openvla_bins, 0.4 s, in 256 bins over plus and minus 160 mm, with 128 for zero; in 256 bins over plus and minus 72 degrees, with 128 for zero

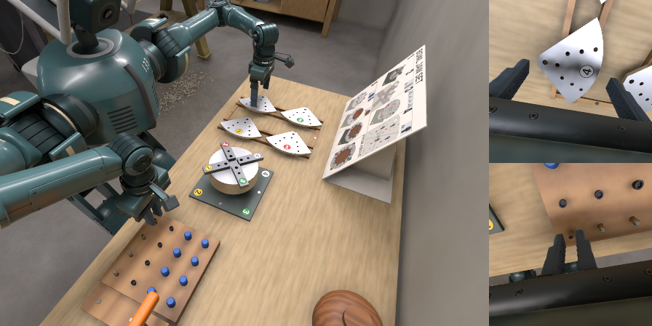R -211 123 635, -5 67 74, -40 67 -63, 17. L 56 -246 974, -4 66 75, -40 68 -62, 110. Base. Camera 617, 5 -67 -75

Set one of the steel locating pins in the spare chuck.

127 133 133 128 129 127 38 128 128 128 128 128 128 255 128 128 128
